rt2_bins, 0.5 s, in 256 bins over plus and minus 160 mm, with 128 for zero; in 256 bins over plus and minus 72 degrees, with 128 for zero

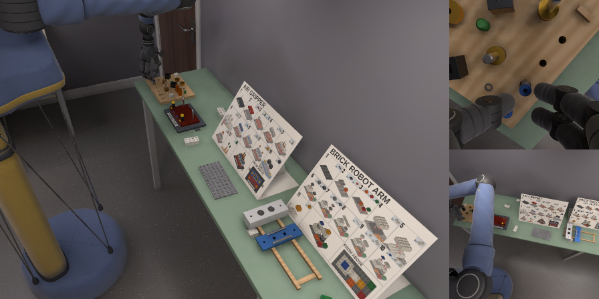R 705 124 70, 0 0 -100, -95 -31 0, 19, tips 0 -22 176, 15 20 178, -15 19 178. Base. Camera -207 -1364 1004, 54 54 -65, 73 -69 4

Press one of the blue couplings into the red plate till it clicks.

0 128 128 108 128 127 128 223 128 128 128 128 128 128 128 128 128 128 128 128
